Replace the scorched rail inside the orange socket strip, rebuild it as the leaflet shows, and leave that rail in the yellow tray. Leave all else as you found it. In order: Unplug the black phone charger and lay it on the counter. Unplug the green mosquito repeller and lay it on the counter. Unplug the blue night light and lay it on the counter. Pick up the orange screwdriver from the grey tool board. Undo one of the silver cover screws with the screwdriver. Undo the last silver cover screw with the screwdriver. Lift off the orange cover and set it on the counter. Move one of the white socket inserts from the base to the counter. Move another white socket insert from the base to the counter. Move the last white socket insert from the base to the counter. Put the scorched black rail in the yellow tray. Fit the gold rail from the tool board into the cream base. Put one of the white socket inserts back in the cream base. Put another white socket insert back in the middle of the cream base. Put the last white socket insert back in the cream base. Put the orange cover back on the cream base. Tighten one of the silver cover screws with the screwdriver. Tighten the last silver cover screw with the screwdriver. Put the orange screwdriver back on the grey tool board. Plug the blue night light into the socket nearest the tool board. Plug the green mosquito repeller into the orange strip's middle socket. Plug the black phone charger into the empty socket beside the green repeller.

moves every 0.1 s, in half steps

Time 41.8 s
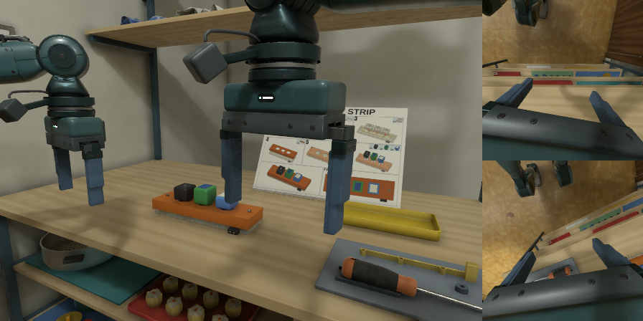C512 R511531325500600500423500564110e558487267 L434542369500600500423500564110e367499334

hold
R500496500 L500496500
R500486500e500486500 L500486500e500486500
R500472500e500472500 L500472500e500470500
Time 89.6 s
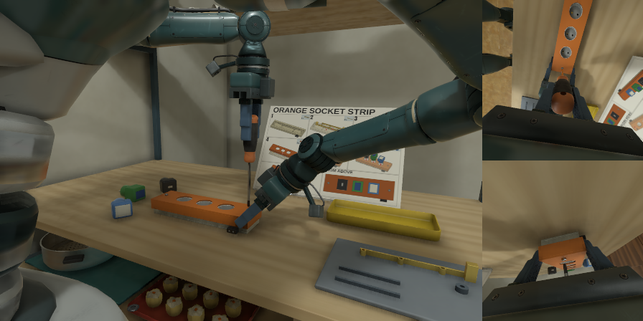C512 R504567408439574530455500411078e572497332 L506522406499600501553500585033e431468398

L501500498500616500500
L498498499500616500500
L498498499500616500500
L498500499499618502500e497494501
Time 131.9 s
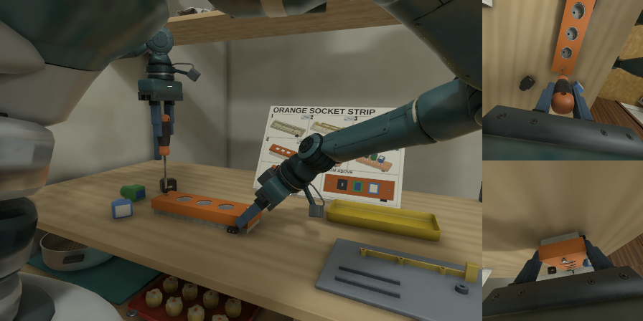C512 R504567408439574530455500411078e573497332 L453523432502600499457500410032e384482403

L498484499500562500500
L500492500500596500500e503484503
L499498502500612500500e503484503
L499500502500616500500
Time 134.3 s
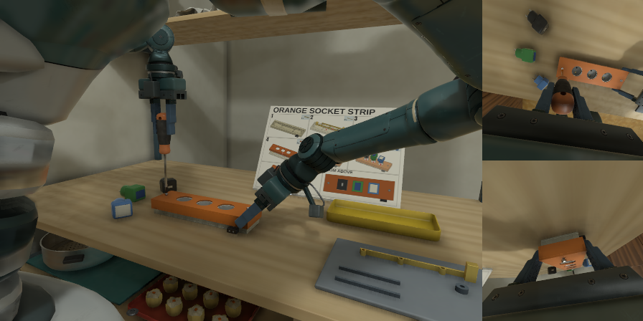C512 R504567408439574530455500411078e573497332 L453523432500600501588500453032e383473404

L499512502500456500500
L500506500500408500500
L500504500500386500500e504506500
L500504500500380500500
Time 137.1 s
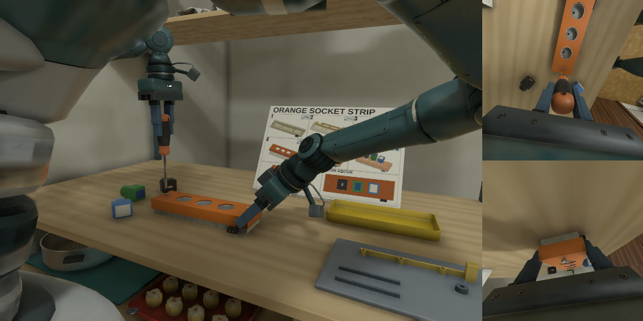C512 R504567408439574530455500411078e573497332 L453523432502600499457500410032e384482402

L500484500500560500500
L500492500500596500500
L500500500500614500500e498482504
L499500502500616500500
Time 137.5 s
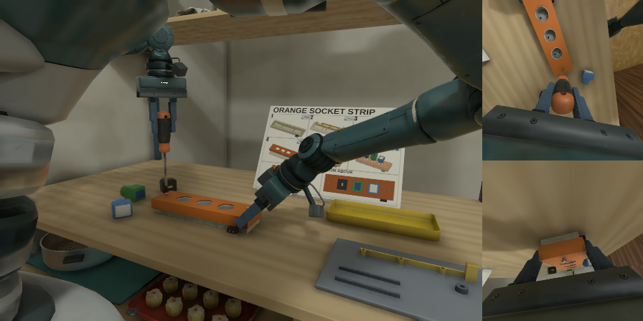C512 R504567408439574530455500411078e573497332 L453522432501600499409501459032e384480403

L499498502500616500500
L500498500499616502500
L502500501499616502500
L502500501500616500500
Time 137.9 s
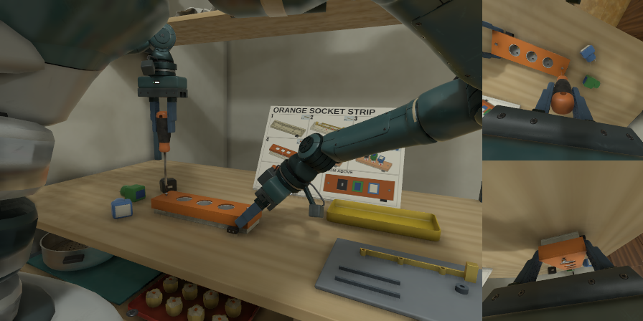C512 R504567408439574530455500411078e573497332 L453522432499600499409500542032e384478403

L502500501498618499500e497486501
L500498500500616500500
L500498500500616500500
L500500500500618500500
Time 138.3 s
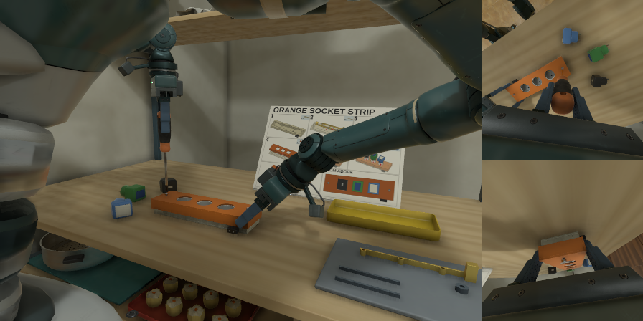C512 R504567408439574530455500411078e573497332 L453522432499600499472500596032e384476404

L500500500499616502500
L501500498499616502500
L503500499500616500500e496486500
L502500501500616500500
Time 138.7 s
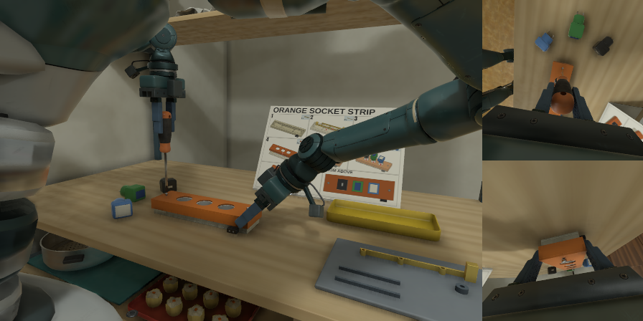C512 R504567408439574530455500411078e573497332 L453522432499600501554500584032e384474404

L500498500500618500500
L499500497498618499500
L499500497498616499500
L501500498500616500500
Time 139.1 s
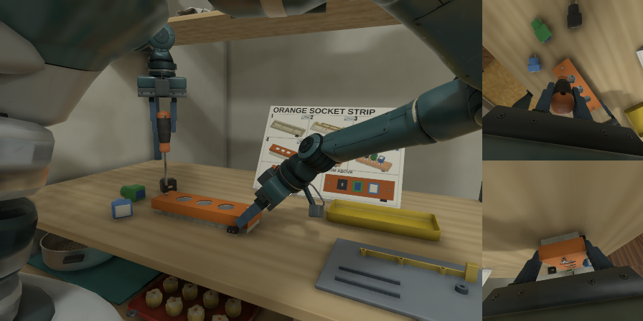C512 R504567408439574530455500411078e573497332 L453522432500600501599500513032e383474404

L500500500500616500500e494490500
L498500499500610500500
L498508499500570500500
L500516500500518500500
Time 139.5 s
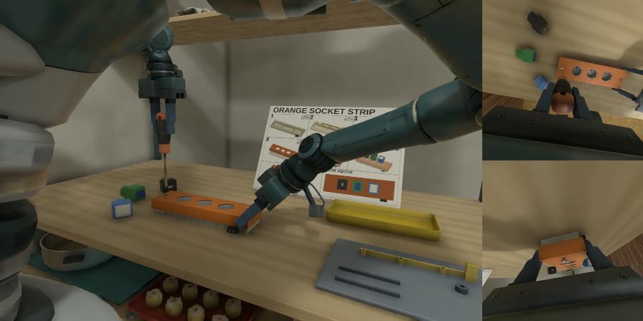C512 R504567408439574530455500411078e573497332 L453523432501600501588500453032e382473404

L502514501500454500500
L502506501500408500500
L502504501500384500500
L500504500500382500500e506506500
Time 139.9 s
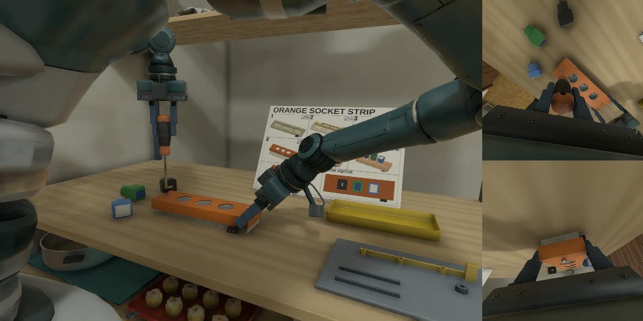C512 R504567408439574530455500411078e573497332 L453524432499600502599501517033e383475404

L500504500501380498500
L500504500501380498500
L500504500500378500500e506508500
L501504503500380500500
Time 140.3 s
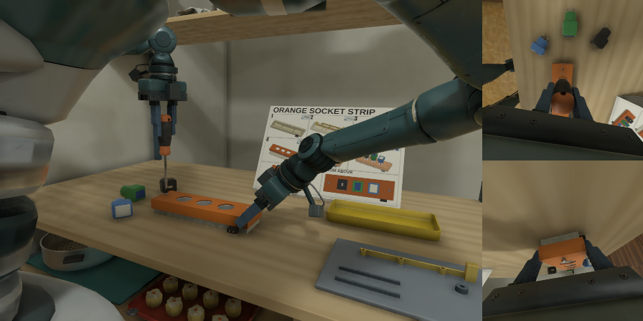C512 R504567408439574530455500411078e573497332 L453524432498600501550500586033e384476404

L499504502501380498500
L500504500501380498500e498504499
L500504500501380498500
L499504502500380500500
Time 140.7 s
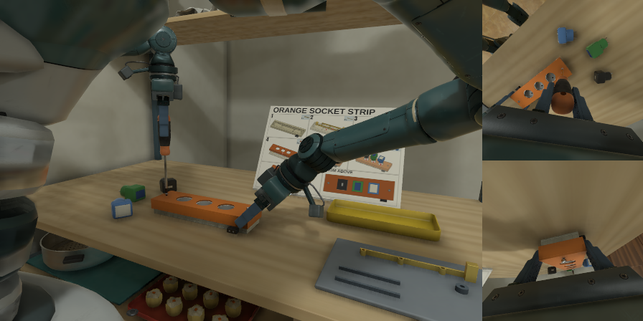C512 R504567408439574530455500411078e573497332 L453524432499600499466500594033e384477404

L500504500500380500500
L500504500503380499500
L498504499503380499500
L497504501501380498500e494508498
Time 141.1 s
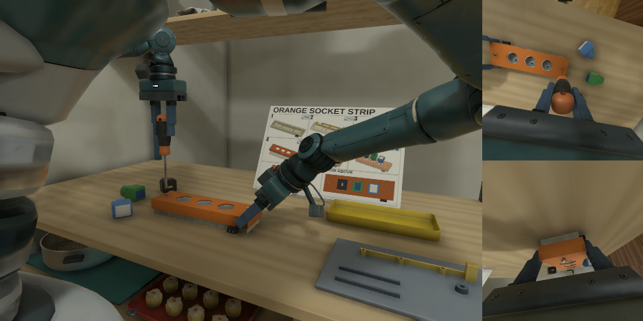C512 R504567408439574530455500411078e573497332 L453524432500600499406500535033e385479403

L500504500500378500500
L500504500502378501500
L498504499502380501500
L498504499501378498500e494510498
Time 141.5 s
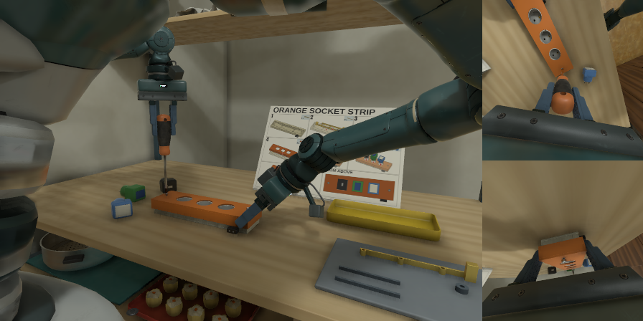C512 R504567408439574530455500411078e573497332 L453524432501600499413500450033e384482403

L498504499500380500500
L501504498500388500500
L501504498500428500500
L500504500500472500500
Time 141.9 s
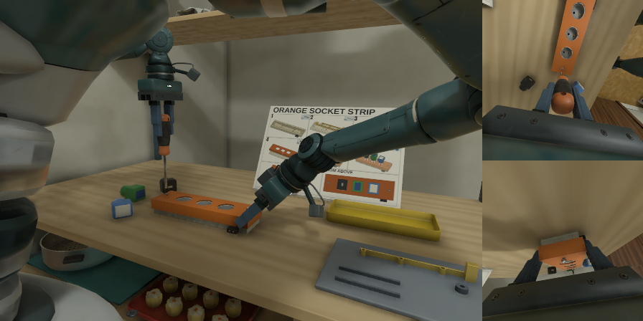C512 R504567408439574530455500411078e573497332 L453524432502600500461500408032e384483402

hold
hold
hold
Le494476504
Le489454506
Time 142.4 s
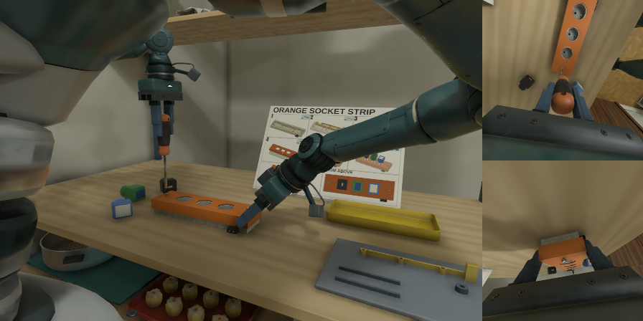C512 R504567408439574530455500411078e573497332 L453524432502600500461500408032e384481403

Le489446506
Le491444505
Le496444505
Le498448504
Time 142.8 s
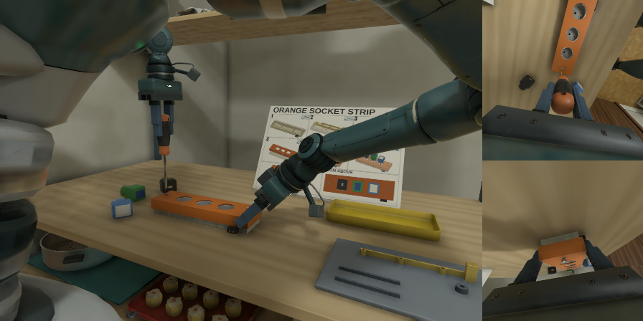C512 R504567408439574530455500411078e573497332 L453524432502600499461500408032e382470404

Re498496499 Le502448501
Le503446499
Le507454499
hold
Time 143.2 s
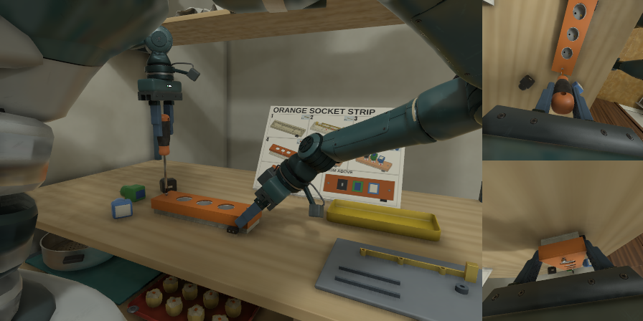C512 R504567408439574530455500411078e573497332 L453524432502600499461500408032e382459404

hold
hold
hold
L500492500500510500500
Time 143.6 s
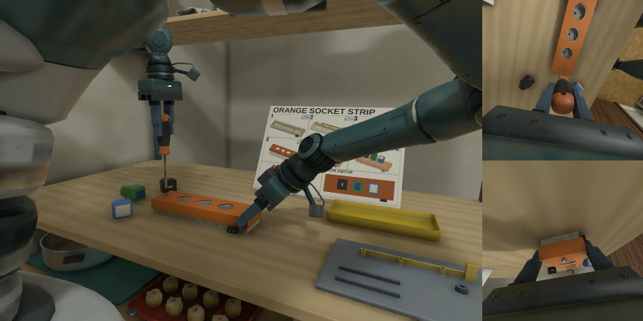C512 R504567408439574530455500411078e573497332 L453524432502600499461500408032e383458404

L500484500500526500500
L500484500500562500500e504490500
L500492500500596500500
L502498501500612500500
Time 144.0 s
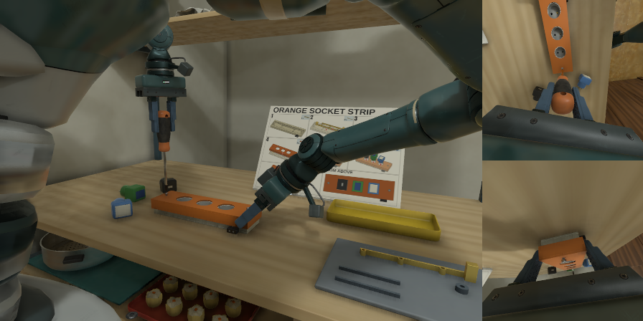C512 R504567408439574530455500411078e573497332 L453521432501600499420500440032e383457403

L502500501500616500500
L501500503500618500500e504504502
L499500502500616500500
L500500500500616500500
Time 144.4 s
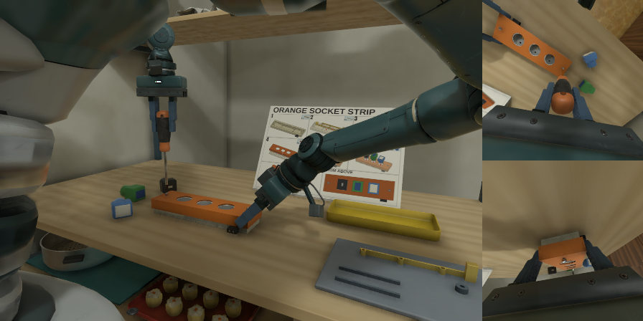C512 R504567408439574530455500411078e573497332 L453522432500600498402501521032e383459404

L500500500499618502500e502506501
L502500501499616502500
L502500501500616500500e506498500
L500500500500616500500
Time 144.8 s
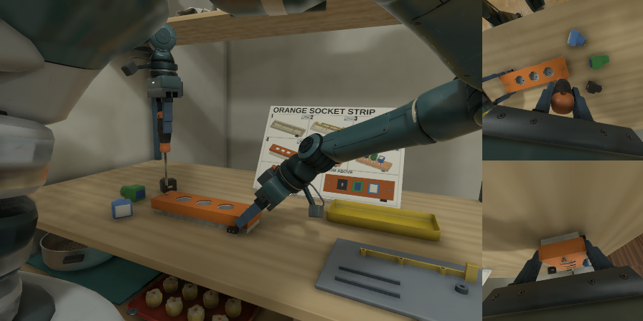C512 R504567408439573530455500411078e573497332 L453522432499600499453500588032e384460404

L501496498500616500500
L501498498500616500500e502500501
L501500498500618500500
L502500501500618500500
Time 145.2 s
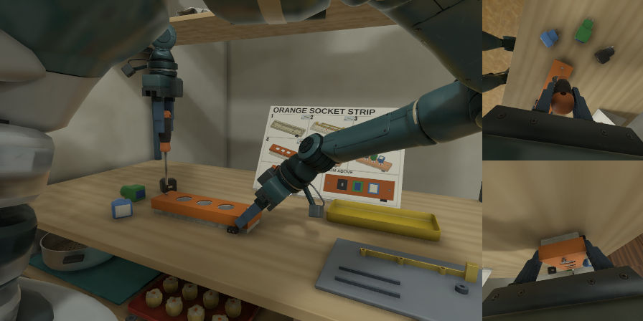C512 R504567408439574530455500411078e573497332 L453521432499600501536500593032e384460404

L500500500499616502500e497502501
L500500500500616500500
L501500498500616500500
L499502497500616500500
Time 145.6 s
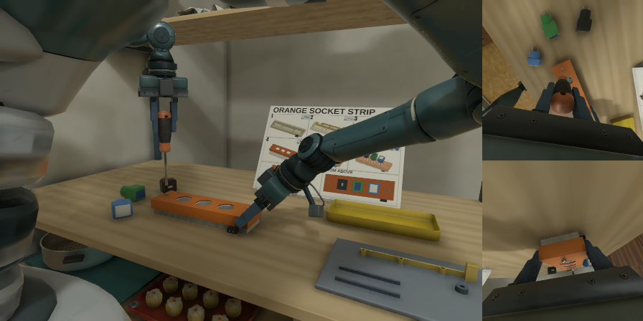C512 R504567408439574530455499411078e572496332 L453522432499600502594500534032e383462404

L500498500500618500500e498496499
L500500500500618500500
L501500498499610502500
L498508499499570502500
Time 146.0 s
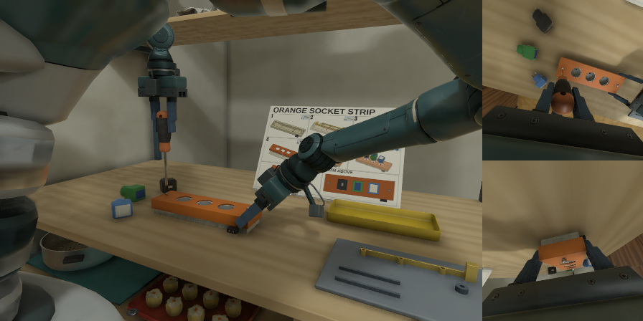C512 R505567408440574530455500411078e573497332 L453522432500600502590501456032e383462404

L498518499498518499500
L500514500501454498500
L502506501500408500500e506496500
L502504501500386500500
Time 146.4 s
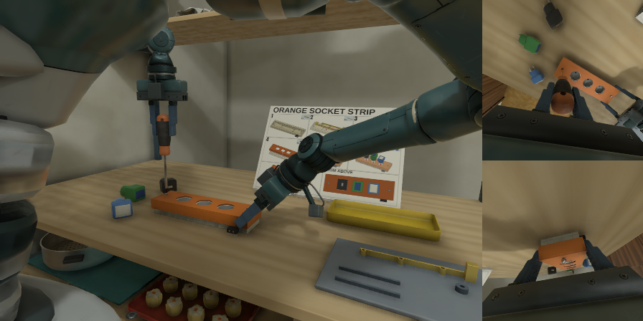C512 R504567408439574530455500411078e573497332 L453524432500600502600501494032e383463404

L502502501500380500500
L500502500501378498500e504496502
L500504500501378498500
L500504500501380498500
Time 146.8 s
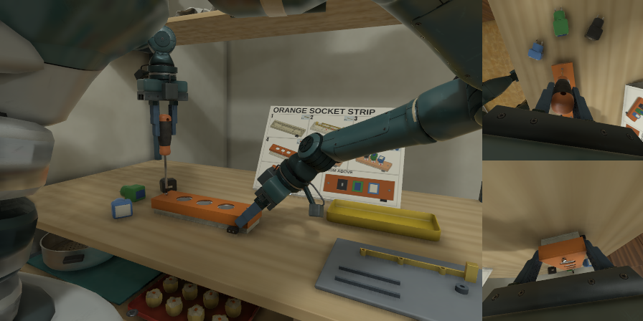C512 R504567408440574530455500411078e573497332 L453524432498600501568500574032e384462404

L502504501500382500500e504498500
L501504503501382498500
L499504502501382498500
L499504502501380498500
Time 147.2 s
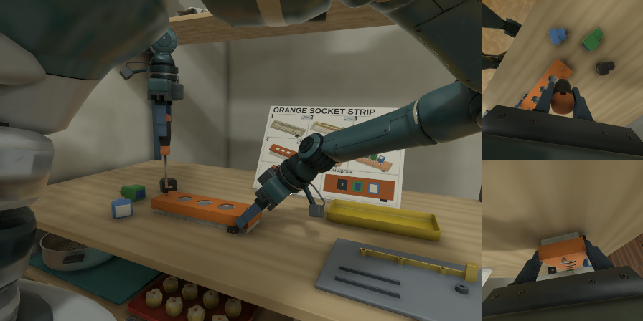C512 R505567408440574530455500411078e573497332 L453524432498600500487500599032e384462404

L499504502501380498500e497496501
L500504500501382498500
L500504500501380498500
L500504500501380498500e498496499
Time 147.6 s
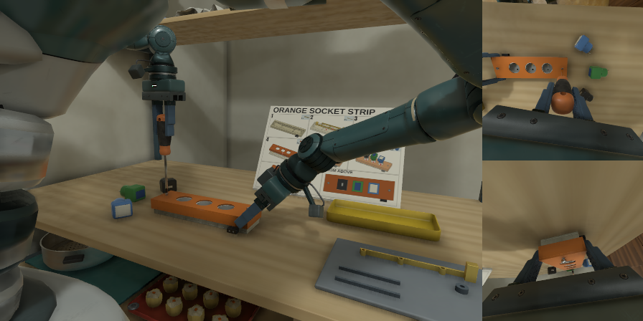C512 R504567408440574530455500411078e572496332 L453524432499600499415500553032e384461404

L500504500501382498500
L498504499501382498500
L498504499501380498500
L500504500500380500500e496494498
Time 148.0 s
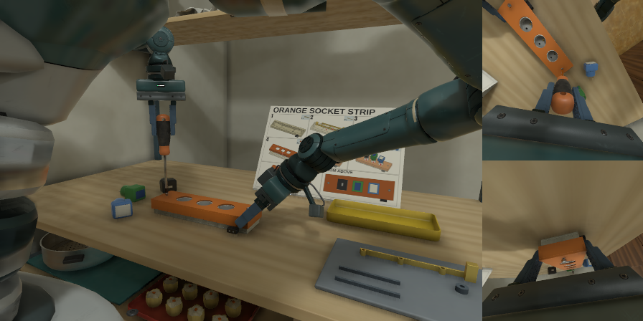C512 R504567407440574530455500411078e573497332 L453524432501600499405500469032e383461404

L500504500500382500500
L501504498500382500500
L501504498500390500500e498496499
L500504500500428500500
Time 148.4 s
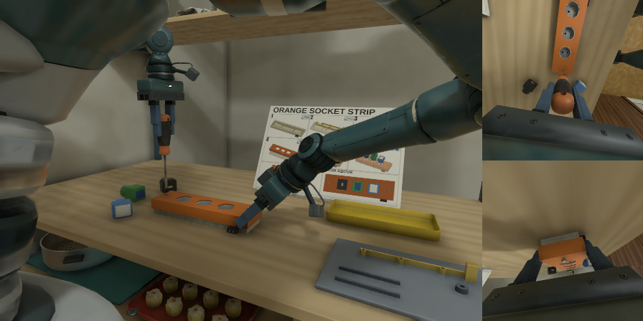C512 R504567408440574530455500411078e573497332 L453524432501600500457500410032e383459404

L500504500500472500500
hold
hold
R500500500500500500524
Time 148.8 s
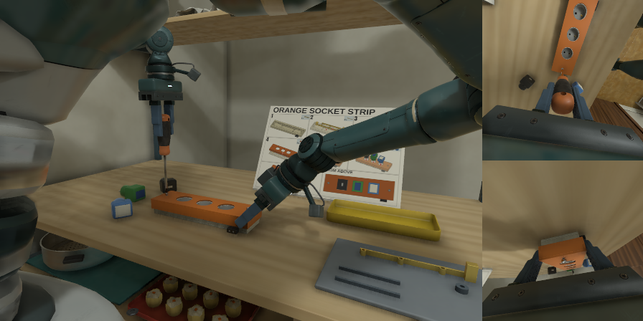C512 R504567408440574530455500411078e573497332 L453524432501600500462500408032e383459404

hold
hold
hold
hold
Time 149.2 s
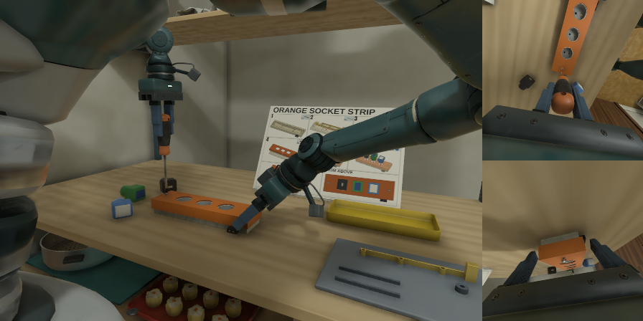C512 R504567407439574530455500411102e573497332 L453524432501600500462500408032e383459404

hold
R503498499 L500502500500504500500
R513484495 L500496500500512500500
R524468490501500498500 L498486499500518500500
R519456491496500490500 L496468498500514500500
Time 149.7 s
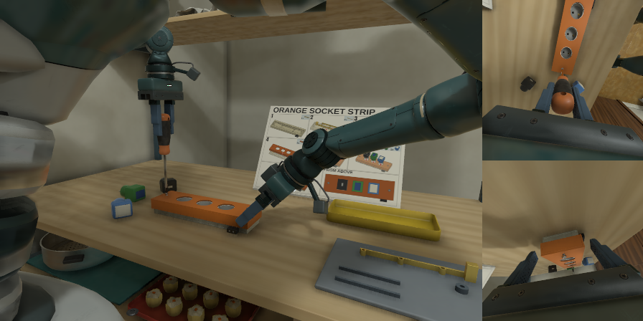C512 R507564406440574530455500411102e575495330 L453523432501600499456500410032e382459404

R501456498489498480500 L489458500
R463474515478498463500 L457466504500498500500
R432494533473500445500 L424480506500496500500e435486480
R416500546471500438500 L402490507500494500500e417488470
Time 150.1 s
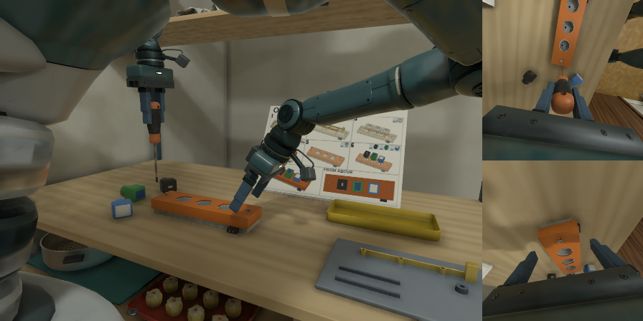C512 R501558409460590518456499410102e569487344 L444516432501600500455501411032e375456401

R416498546473500439500 L394494506498494499500
R429498536476500449500 L394494506498494499500
R444498527482500460500 L398494506499494502500
R468498515489500478500 L412494505499494502500
